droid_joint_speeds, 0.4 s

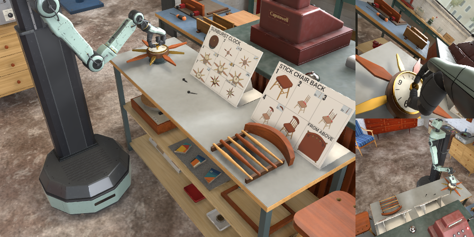R joints -93 20 106 -4 -88 5, 38 603 89, 0 2 -100, 5 100 2, 8, tips 23 36 129, 24 73 131, 8 54 76, -14 52 68. Torso joints 582. Base. Camera 1886 -411 1105, -69 42 -60, 55 83 -5

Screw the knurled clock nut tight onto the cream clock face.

[0.00, -0.02, -0.03, 0.00, 0.05, 0.00, 1.00, 0.000, 0.000, 0.000, 0.000, 0.000, 0.000, 0.000, 0.000, 0.000, 0.000, 0.000, 0.000, 0.000, 0.000, 0.000, 0.000]
